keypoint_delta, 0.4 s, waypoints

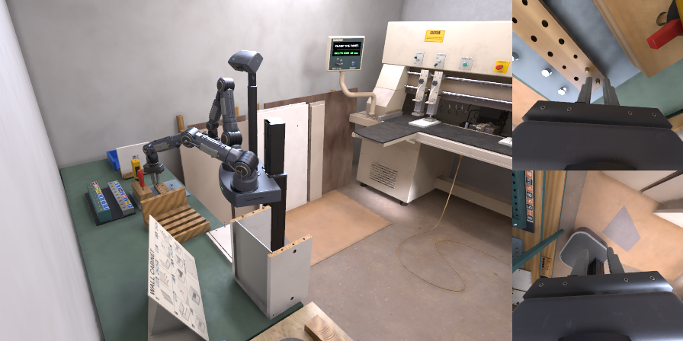R -308 864 2075, 0 100 0, 50 0 87, 34. L -629 894 1713, 0 100 0, -98 0 18, 20. Base. Camera 946, 0 43 90, 100 1 0

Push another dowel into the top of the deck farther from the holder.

R500500500 L500504500520499497481499504 B500500500
